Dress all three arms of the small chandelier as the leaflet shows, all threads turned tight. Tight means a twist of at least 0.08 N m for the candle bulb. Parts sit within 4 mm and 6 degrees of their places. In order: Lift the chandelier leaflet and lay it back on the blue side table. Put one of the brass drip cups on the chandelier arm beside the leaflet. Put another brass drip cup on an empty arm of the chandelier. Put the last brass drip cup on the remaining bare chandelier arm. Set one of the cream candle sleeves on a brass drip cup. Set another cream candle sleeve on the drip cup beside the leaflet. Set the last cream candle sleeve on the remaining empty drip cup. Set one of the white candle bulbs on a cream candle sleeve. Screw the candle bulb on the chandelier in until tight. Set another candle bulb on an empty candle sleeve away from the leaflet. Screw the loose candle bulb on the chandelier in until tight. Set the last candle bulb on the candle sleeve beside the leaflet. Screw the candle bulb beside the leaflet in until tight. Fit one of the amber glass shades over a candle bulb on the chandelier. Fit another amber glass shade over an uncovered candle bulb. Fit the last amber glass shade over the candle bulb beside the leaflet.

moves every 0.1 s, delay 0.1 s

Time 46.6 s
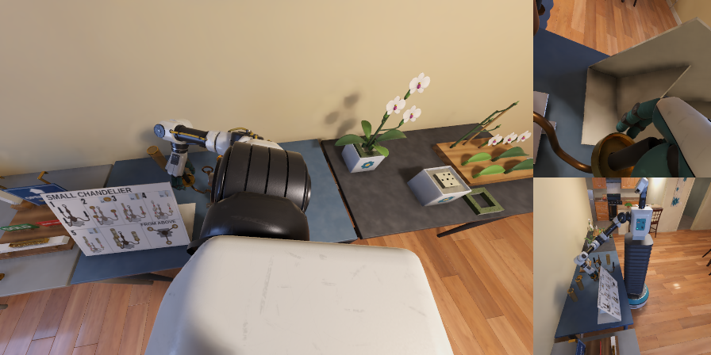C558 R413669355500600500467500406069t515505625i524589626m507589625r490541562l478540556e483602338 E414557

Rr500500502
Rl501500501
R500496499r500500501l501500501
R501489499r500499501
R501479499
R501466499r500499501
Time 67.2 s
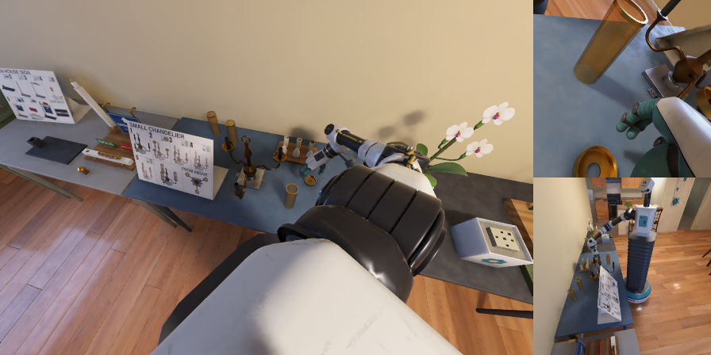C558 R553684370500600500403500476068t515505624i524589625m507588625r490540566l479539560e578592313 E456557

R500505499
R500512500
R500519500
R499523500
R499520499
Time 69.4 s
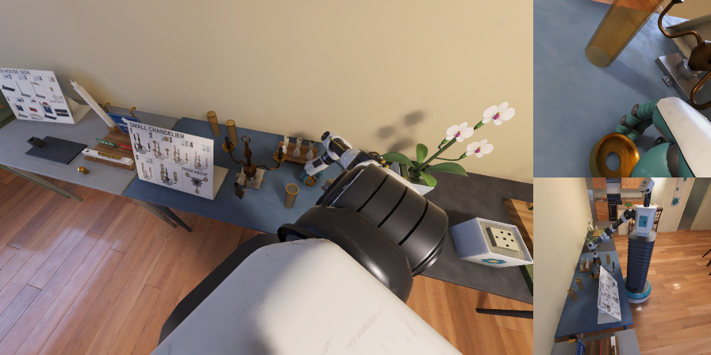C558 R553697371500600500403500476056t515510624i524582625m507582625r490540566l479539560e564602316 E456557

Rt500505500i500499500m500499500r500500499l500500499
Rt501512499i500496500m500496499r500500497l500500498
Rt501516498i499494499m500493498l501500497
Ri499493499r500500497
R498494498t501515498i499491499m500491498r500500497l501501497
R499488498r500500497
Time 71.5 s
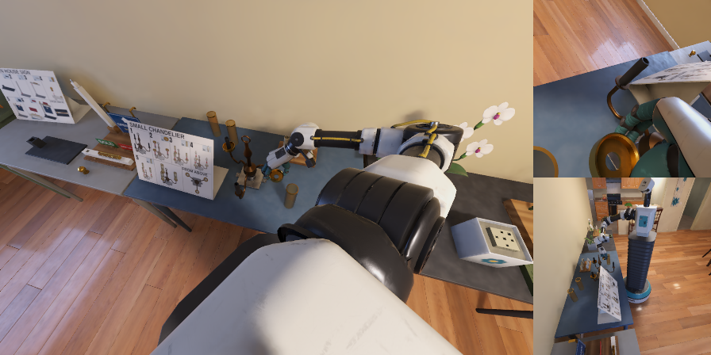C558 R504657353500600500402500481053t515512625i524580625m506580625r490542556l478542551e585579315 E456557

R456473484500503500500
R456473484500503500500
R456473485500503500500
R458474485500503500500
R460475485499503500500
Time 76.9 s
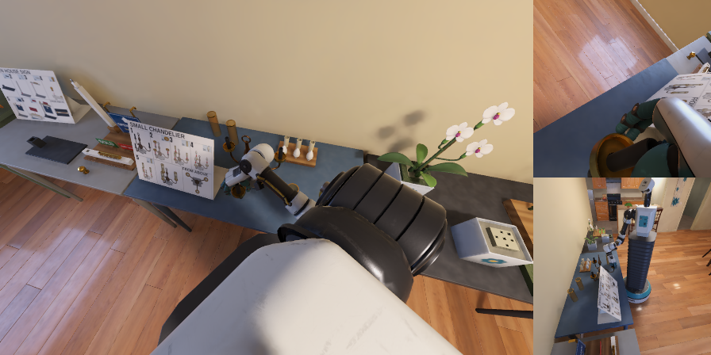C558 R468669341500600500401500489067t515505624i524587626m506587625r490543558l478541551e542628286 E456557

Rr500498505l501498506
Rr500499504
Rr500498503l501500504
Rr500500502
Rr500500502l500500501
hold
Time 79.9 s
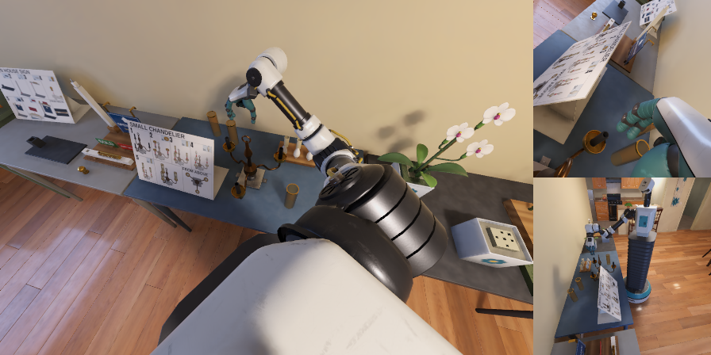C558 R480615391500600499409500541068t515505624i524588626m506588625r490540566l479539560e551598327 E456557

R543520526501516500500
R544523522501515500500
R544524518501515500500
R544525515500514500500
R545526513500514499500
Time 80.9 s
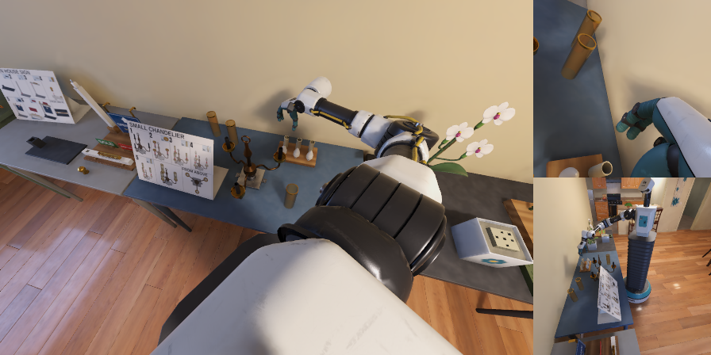C558 R524640410500600500439500580068t515505624i524588626m506588625r490540566l479539560e579579321 E456557

R502501499
hold
R499498499
hold
hold
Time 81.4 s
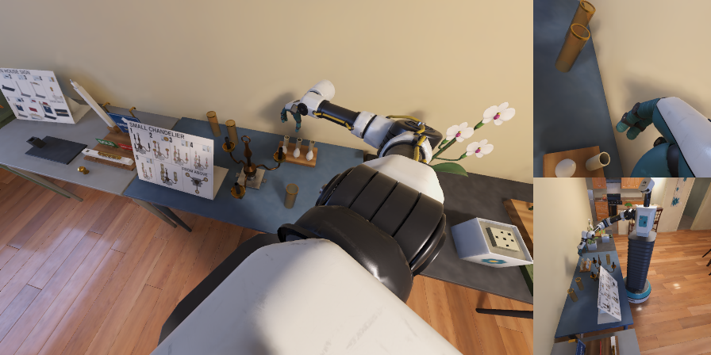C558 R526641410500600500441500581068t515505624i524588626m506588625r490540566l479539560e579580321 E456557

R499503499e499507500
R499511498e499514500
R499520498e498523500
R500524499e497527500
R500522499e498525500
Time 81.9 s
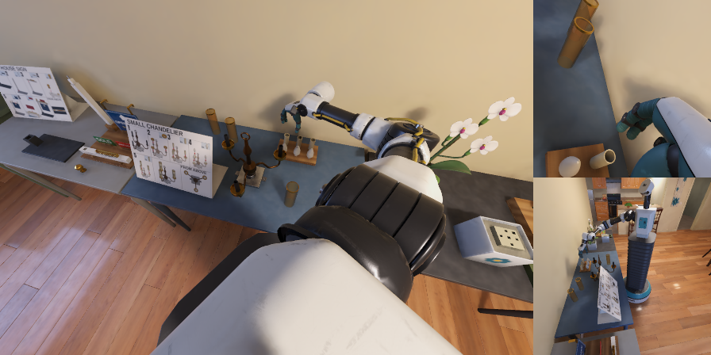C558 R526643410500600500441500581068t515505624i524588626m506588625r490540566l479539560e578582320 E456557

R499517499e499519501
R499514499e500516502
R499515499e500516502
R499512499e502511503
R500506499e504503504
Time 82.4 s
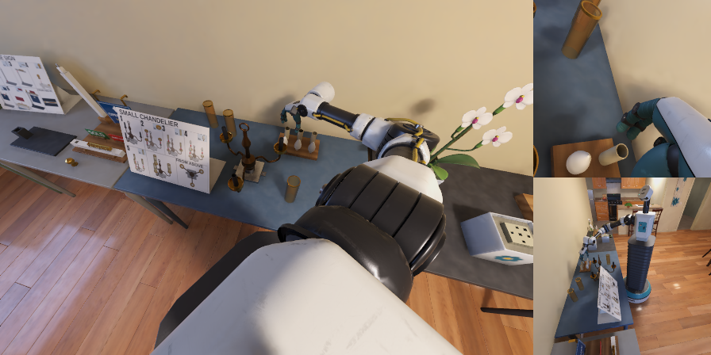C558 R527643409500600500441500581068t515505624i524588626m506588625r490540566l479539560e579580320 E456557

R500500499e502499503
hold
hold
hold
R504502502500502499500
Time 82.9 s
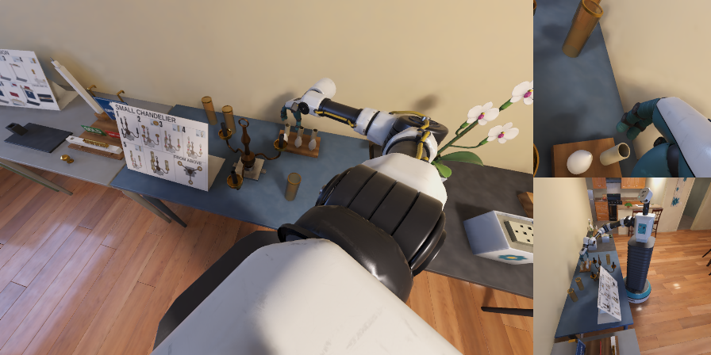C558 R527641409500600500441500581068t515505624i524588626m506588625r490540566l479539560e581577320 E456557

R510505507500505499500
R517510513500509500500
R524514518501511500500
R526516519501512500500
R525515519500512500500
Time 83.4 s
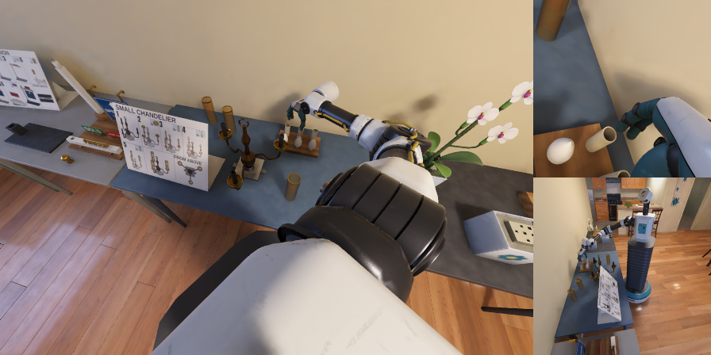C558 R536646416500600500452500588068t515505624i524588626m506588625r490540566l479539560e577583320 E456557

R519512514500510499500
R512508509500507499500
R506503504
hold
hold
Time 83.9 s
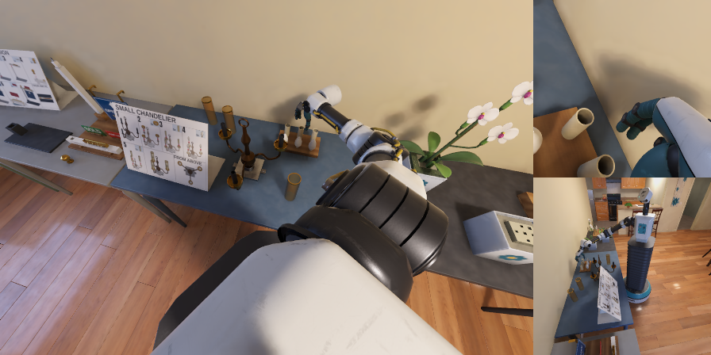C558 R544651422500600499464501593068t515505624i524588626m506588625r490540566l479539560e570591321 E456557

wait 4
R500497498
hold
hold
hold
R500505500t500506500i500495500m500494500
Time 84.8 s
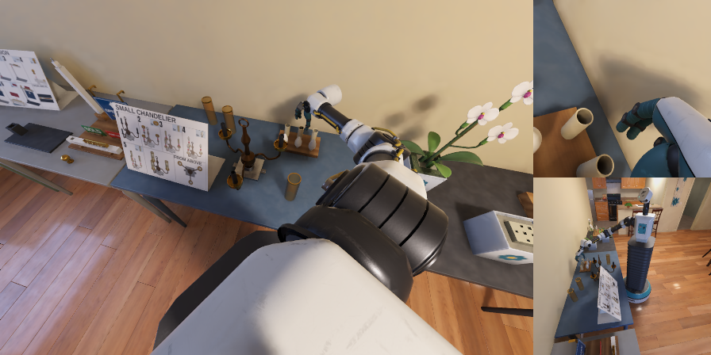C558 R544651422500600500464500593068t515505624i524588626m506588625r490540566l479539560e571590321 E456557

R501513501t500512500i500489500m500488500
R501520501t500511500i500489500m500489500
R500523500t500503500i500499500m500499500
R500520499501500500500t500507499i499497499m500497499r500500498l500500498
R500514499t500499500i500498500m500499500r499500500l501500500
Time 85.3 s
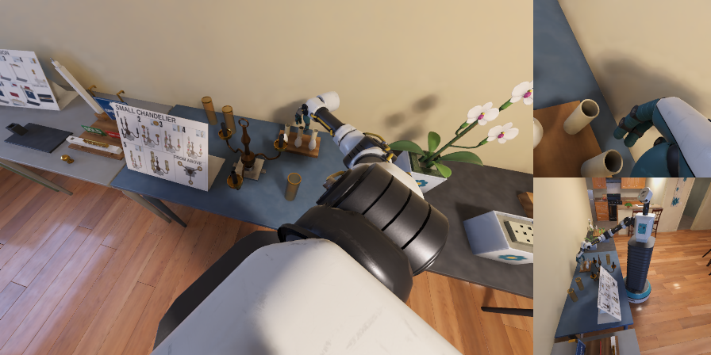C558 R544660422500600499464501593048t515516625i524579626m506579625r490540566l479539560e563597321 E456557

R500506499t500504500i500495500m500495500r500500499l500500499
R499501498t500500501i500498500m500499500r500500501l500500501
Rt500506500i500498500m500498500
Rt500499500i500501500m500501500
Rt500505499i500495500m500495500
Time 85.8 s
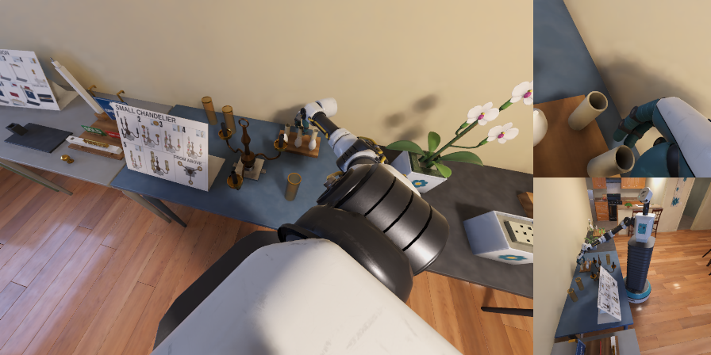C558 R544664423500600500464500593039t515521625i524575625m506575625r490540566l479539560e562598322 E456557

Rt500505500
Ri500495500m500495500
Rt500504500i500495500m500495500
Rt500504500i500495500m500495500
Rt500504500i500495500m500495500
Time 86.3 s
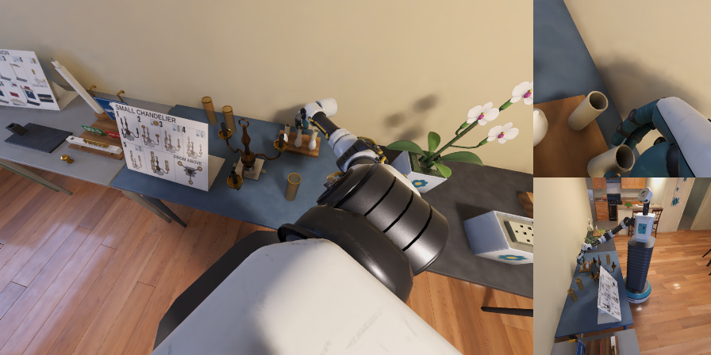C558 R544664423500600500464500593025t515527624i524567625m506567625r490540566l479539560e562598322 E456557

Rt500504500i500495500m500495500
Rt500499500i500499500m500495500
Rt500505498i500499499m500499499
Rt501510498i499497499m500499499r500500498l500500498
R500497498t500510498r500500497l501500497
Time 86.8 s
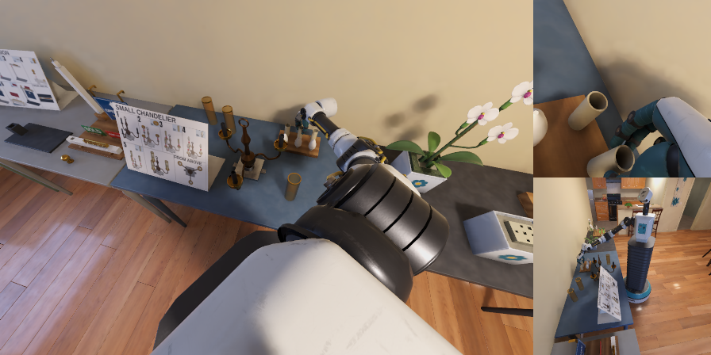C558 R544664423500600500464500593021t515529624i524565625m506564625r490540566l478539559e562598322 E456557

R499491498i499496499m500497498r500500497
R499484498i499495498m500495498r500500497l501501497
R499475498500499500500r500500497
R496467497500496500500i500495499m500496499r500500497l500500498
R487462494500488500500t501508498r500500497l500500498
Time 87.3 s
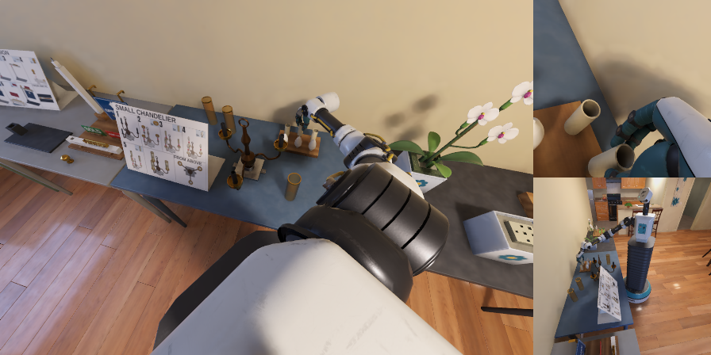C558 R544654422500600500462500592020t515529624i524564625m506564625r490540561l479540555e568593321 E456557

R478460490499480500500t501509498l500501498
R472460488500475500500r500501497l500501498
R471462488500473500500t500511497i499494498m500495498l500501498
R472464486500472500500
R473467485500472501500t501511497r500501499l500501499
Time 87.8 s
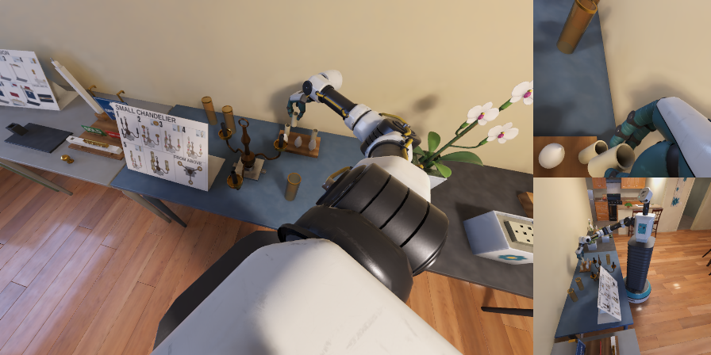C558 R530635417501600501426500567019t515529624i524564625m506564625r490541557l478541552e573581325 E456557

R477471482499472501500
R480474480499472501500
R484477477500472500500r499502499
R486480475500472500500
R489482473500472500500
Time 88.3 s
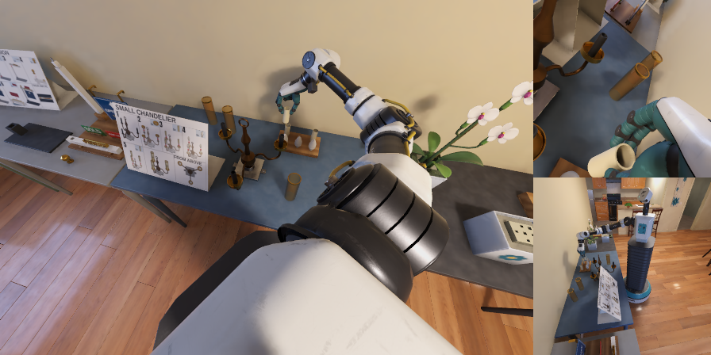C558 R521624408501600501404500527019t515530624i524564625m506564625r490543556l478542551e572578328 E456557

R490485472499472501500
R492487471499473500500
R493489470500473500500
R495490470500474500500
R497491471499475500500
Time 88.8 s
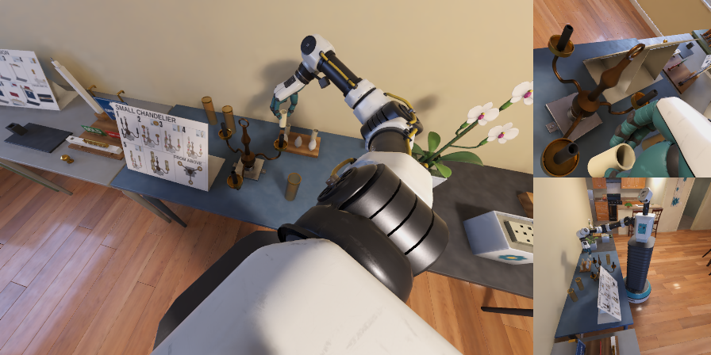C558 R516617392500600501404500472019t515530624i524564625m506564625r490543556l478542551e571575329 E456557

R498493477499480500500
R498495484499487500500
R499497491500494500500
R500498496500498500500
hold
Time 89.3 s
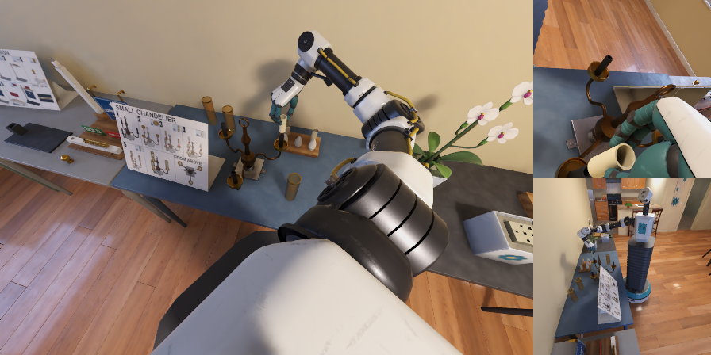C558 R516615385500600501412500452019t515530624i524564625m506564625r490543556l478542551e572574329 E456557

hold
R499505499
R499513500
R500520500
R500524499
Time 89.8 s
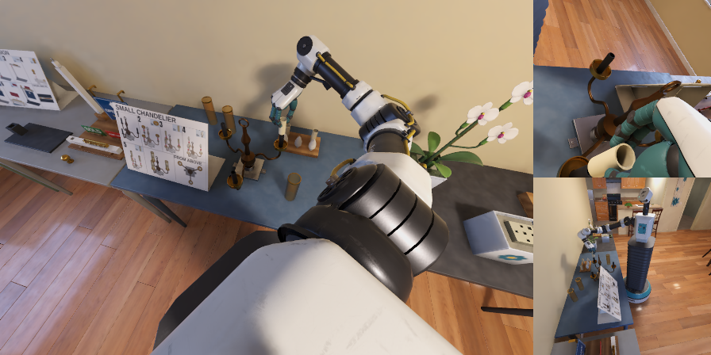C558 R516621385500600500412500452019t515530624i524564625m506564625r490543556l478542551e570578329 E456557

R500527498
R500527498
R499525499
R499523499
R499518498
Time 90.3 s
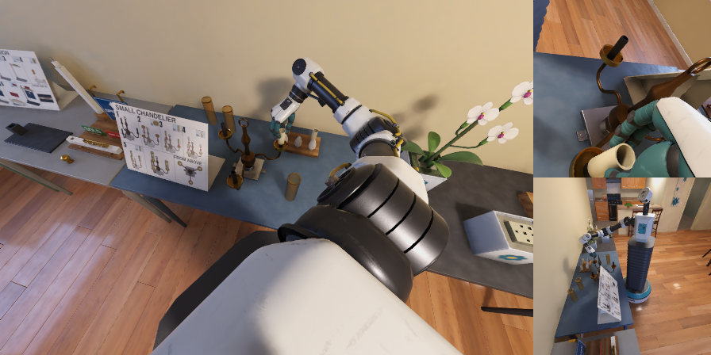C558 R516635385500600500412500452020t515529624i524564625m506564625r490543556l478542551e566586327 E456557

R499512498
R499505498
hold
hold
Rt501506499i499498500m500498500
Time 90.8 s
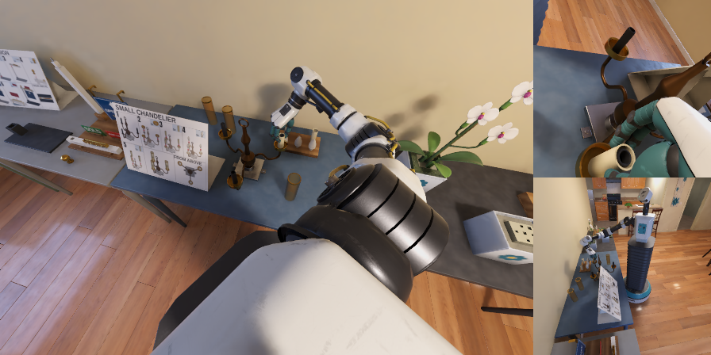C558 R516639385500600500412500452020t515529624i524563625m506564625r490543556l478542551e565588326 E456557

Rt500501500i500501500m500499500
Rt500498500i500502500m500502500
Rt500496500i500504500m500505500
Rt500491499i500509500m500510500r500499502l500499501
Rr501496503l500500503
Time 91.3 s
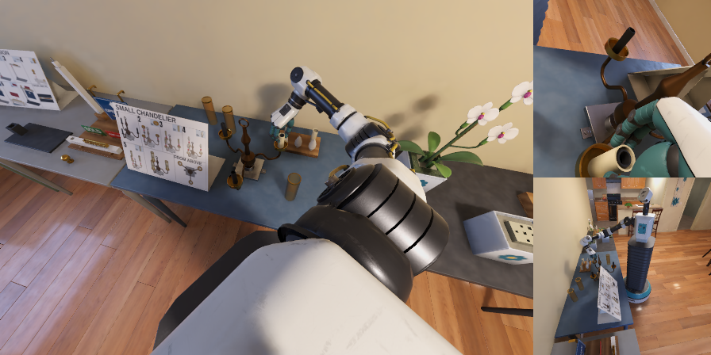C558 R516639385500600500412500452031t515523625i524569625m506569625r490543556l478542551e566588326 E456557

Rt500496500r500499505l500499504
R500498499r500499503
Rr500500502l501498505
Rr500501504l501498503
Rr500501504l501499503
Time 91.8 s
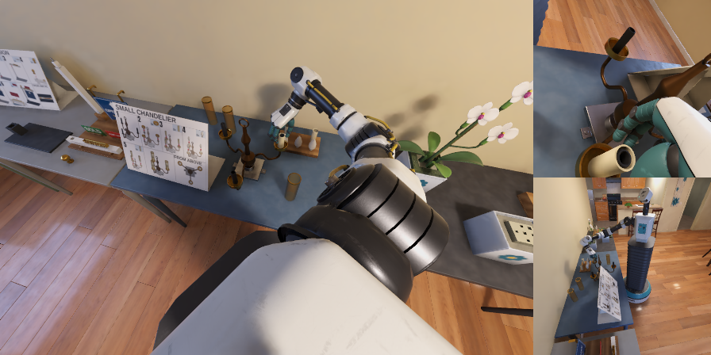C558 R516639385500600500412500452040t515519625i524574625m506574625r490540561l478540557e566588326 E456557

hold
Rr500500502
R500493499t500499500i500502500m500501500r500499501l500500501
R500485499r500499501
R500475501500502500500
R501467505500507500500
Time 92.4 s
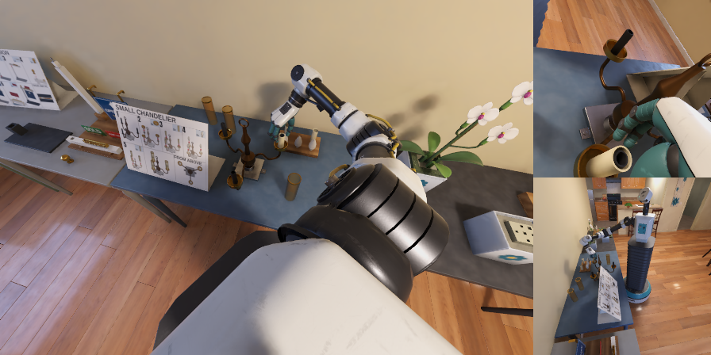C558 R516636385500600500412500452041t515519625i524575625m506575625r490541566l479539560e566587327 E456557

R503470511500514500500
R505483518500521500500
R506495522500526500500
R506500524500527500500
R506502525501528500500
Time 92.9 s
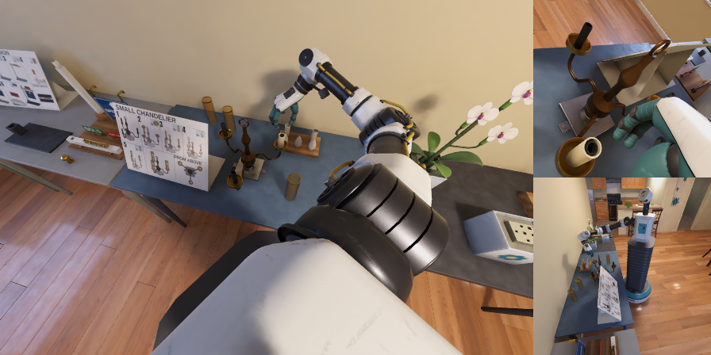C558 R518626393500600500402500479042t515518625i524576625m506575625r490540566l478539560e572578328 E456557

R506505524501528500500
R506509523501527500500
R506513523501527500500
R506517524501528500500
R506519524501527500500
